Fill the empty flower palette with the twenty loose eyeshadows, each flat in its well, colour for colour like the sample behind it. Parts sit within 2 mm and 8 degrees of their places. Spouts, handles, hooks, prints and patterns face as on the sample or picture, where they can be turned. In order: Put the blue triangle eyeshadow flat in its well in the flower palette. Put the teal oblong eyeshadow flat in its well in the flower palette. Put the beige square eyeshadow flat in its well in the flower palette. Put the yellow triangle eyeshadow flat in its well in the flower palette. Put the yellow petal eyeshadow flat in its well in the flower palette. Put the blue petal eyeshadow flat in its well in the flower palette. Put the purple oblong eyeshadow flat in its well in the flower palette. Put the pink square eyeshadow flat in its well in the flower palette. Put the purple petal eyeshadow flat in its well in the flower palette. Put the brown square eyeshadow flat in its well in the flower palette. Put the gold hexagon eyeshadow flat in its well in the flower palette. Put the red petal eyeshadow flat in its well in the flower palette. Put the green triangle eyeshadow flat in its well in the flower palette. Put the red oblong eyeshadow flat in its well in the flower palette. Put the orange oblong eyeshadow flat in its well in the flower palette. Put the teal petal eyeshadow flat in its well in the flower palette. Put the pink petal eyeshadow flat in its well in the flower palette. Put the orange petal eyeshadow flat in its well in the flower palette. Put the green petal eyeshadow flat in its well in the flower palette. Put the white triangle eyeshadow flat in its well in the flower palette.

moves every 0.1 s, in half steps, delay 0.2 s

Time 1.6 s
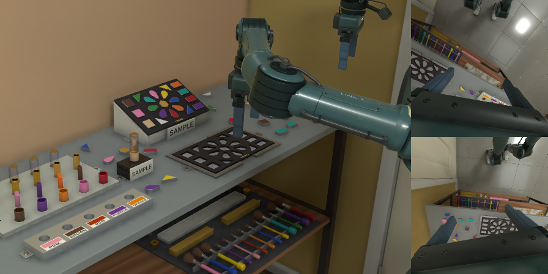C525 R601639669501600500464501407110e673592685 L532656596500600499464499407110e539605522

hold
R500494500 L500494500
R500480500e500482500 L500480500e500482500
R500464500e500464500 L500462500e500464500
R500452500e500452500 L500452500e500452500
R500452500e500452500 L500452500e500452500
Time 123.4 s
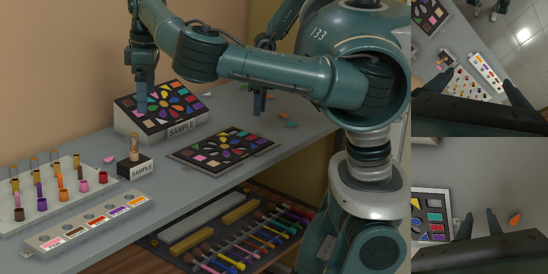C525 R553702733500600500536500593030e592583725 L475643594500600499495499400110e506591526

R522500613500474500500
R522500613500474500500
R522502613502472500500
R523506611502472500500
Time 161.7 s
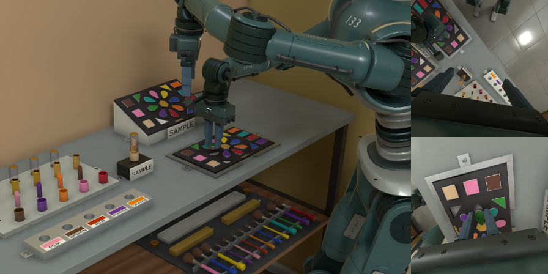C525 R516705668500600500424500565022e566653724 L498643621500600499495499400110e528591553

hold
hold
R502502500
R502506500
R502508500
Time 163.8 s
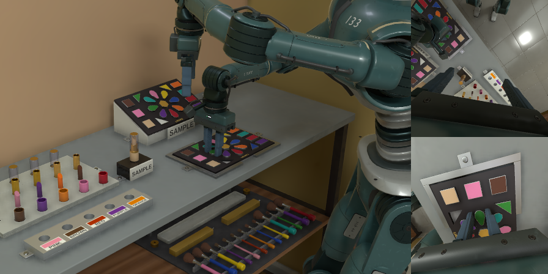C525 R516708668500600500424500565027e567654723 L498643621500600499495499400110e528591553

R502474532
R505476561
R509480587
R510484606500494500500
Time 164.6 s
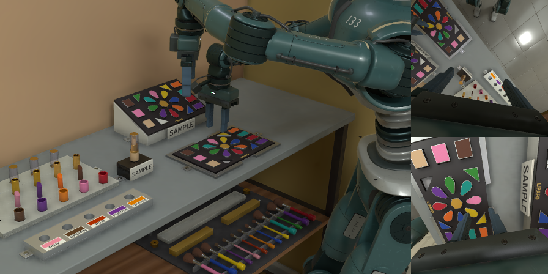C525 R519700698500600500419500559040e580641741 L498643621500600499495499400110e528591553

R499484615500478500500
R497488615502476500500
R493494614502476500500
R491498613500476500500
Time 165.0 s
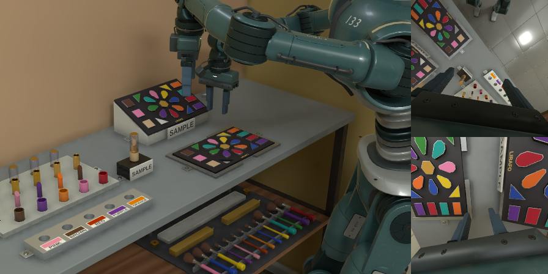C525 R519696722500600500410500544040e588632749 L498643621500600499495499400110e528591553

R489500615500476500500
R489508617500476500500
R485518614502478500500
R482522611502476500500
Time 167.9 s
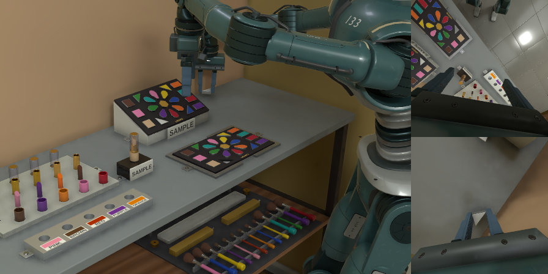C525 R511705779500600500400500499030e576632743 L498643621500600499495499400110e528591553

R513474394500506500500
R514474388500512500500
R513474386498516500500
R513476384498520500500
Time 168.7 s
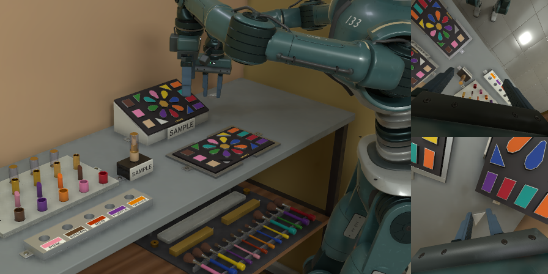C525 R516695737500600501401500516030e589630749 L498643621500600499495499400110e528591553

R513510386500522500500
R515514386500522498500
R512514388498520500500
R511514385498520500500
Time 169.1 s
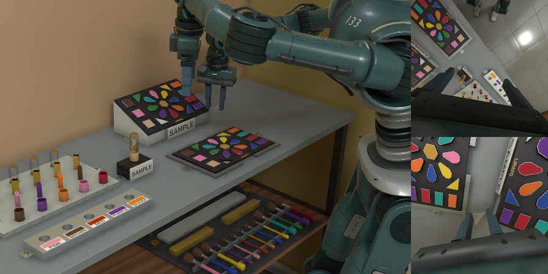C525 R518697713500600501405499531030e584636746 L498643621500600499495499400110e528591553

R513514386500522500500
R513514386500522500500
R512514388498522500500
R512512389498522500500e461552434
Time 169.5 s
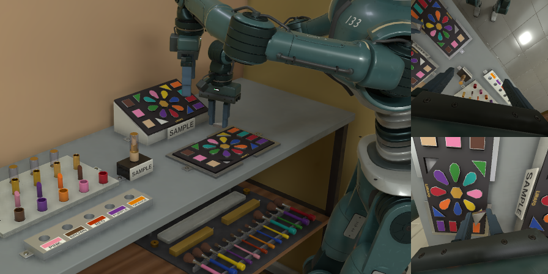C525 R521700686500600500412500547030e575645737 L498643621500600499495499400110e528591553

R513512392500522500500
R511512402500520500500
R508514428500518500500
R505514456500516500500
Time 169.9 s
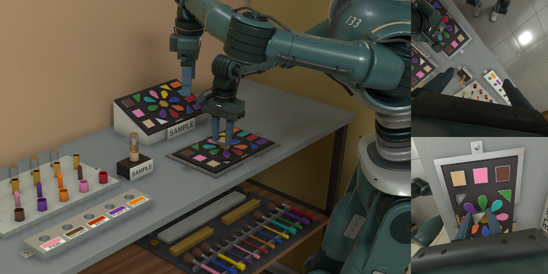C525 R523703663500600500420500560030e567655723 L498643621500600499495499400110e528591553

R504516478
R500514492
R500510500
hold
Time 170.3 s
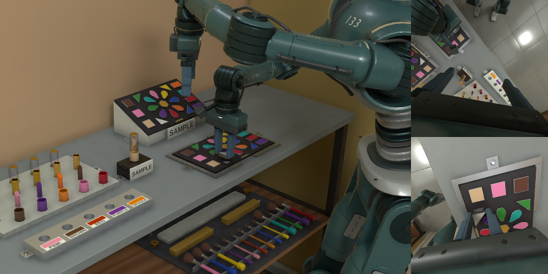C525 R524706657500600500425500566030e566658718 L498643621500600499495499400110e528591553

hold
hold
R500502500500502500500
R498506500
R498508500
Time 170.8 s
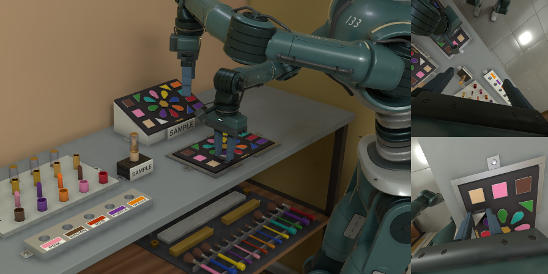C525 R524706657500600500425500566030e566658718 L498643621500600499495499400110e528591553

R500508500
R500508500
R500510500
hold
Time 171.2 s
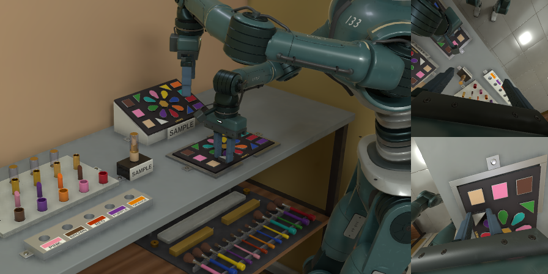C525 R524708657500600500425500566030e566658718 L498643621500600499495499400110e528591553

hold
hold
R500500500500500500504
hold
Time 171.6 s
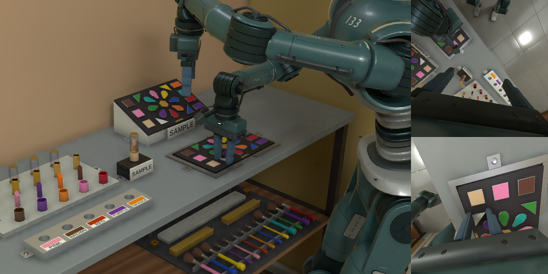C525 R524709657500600500425500566030e567658718 L498643621500600499495499400110e528591553

hold
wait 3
R500490500
R501476502500500500540
R508458510500500500540
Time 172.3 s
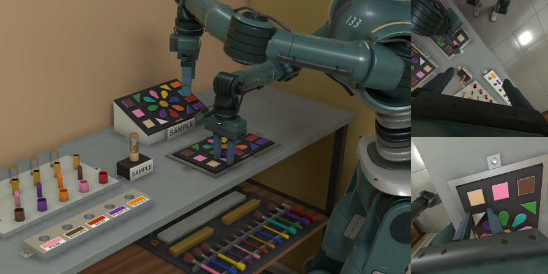C525 R524708657500600500425500566034e567658718 L498643621500600499495499400110e528591553

R519450523500500500540
R534448546
R550450564
R561456578
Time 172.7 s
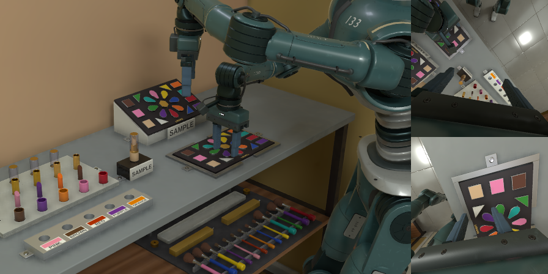C525 R527699662500600500425500566066e568655724 L498643621500600499495499400110e528591553

R565462583
R567466585
R567470585
R567478583
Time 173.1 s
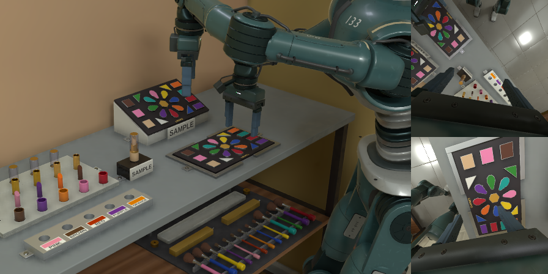C525 R539691676499600500425500566079e582645741 L498643621500600499495499400110e528591553

R567486585
R567494585
R565498585
R562500582
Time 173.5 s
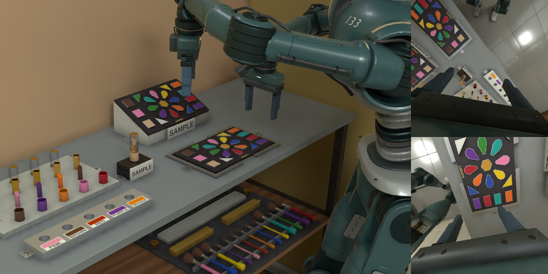C525 R553687694500600500425500566079e602623754 L498643621500600499495499400110e528591553

R557500575
R541500556
R526498536
R512500518
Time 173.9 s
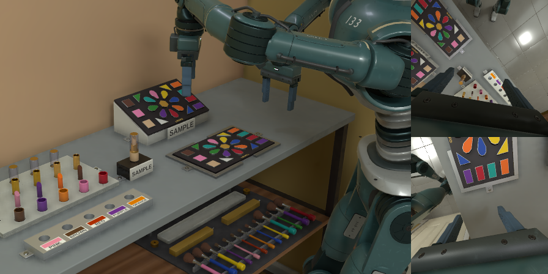C525 R566686710500600500425500566079e615593754 L498643621500600499495499400110e528591553

hold
hold
hold
hold
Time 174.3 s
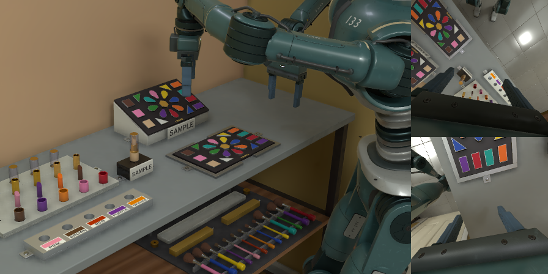C525 R568686713500600500425500566079e616590753 L498643621500600499495499400110e528591553

hold
hold
hold
hold
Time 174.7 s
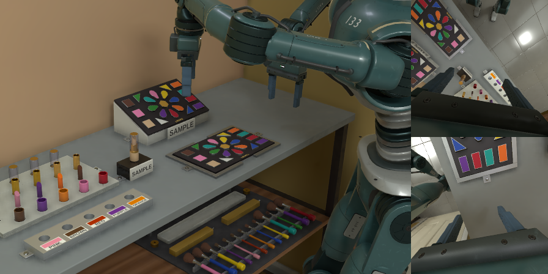C525 R568686713500600500425500566079e616590753 L498643621500600499495499400110e528591553

hold
hold
hold
hold
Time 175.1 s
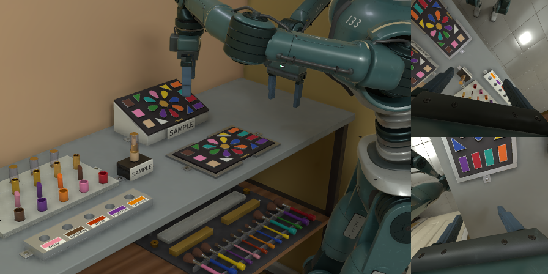C525 R568686713500600500425500566079e616590753 L498643621500600499495499400110e528591553

done
